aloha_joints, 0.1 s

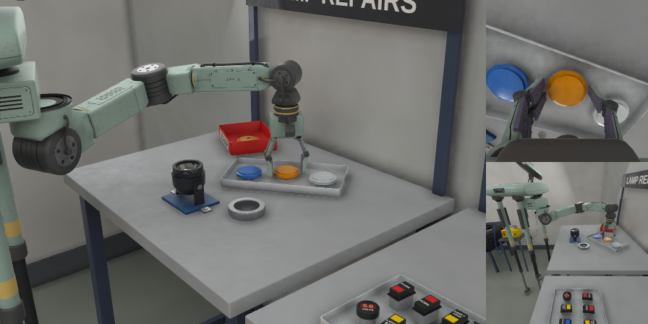R joints -45 100 87 82 -99 -94 -113, 806 29 26, 0 0 -100, 97 -26 0, 75. Torso joints 618. Base. Camera 274 -1301 615, 28 89 -37, 95 -31 -3
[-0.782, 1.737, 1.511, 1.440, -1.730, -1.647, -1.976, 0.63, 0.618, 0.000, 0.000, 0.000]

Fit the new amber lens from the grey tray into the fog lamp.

[-0.782, 1.737, 1.511, 1.440, -1.730, -1.647, -1.976, 0.53, 0.618, 0.000, 0.000, 0.000]
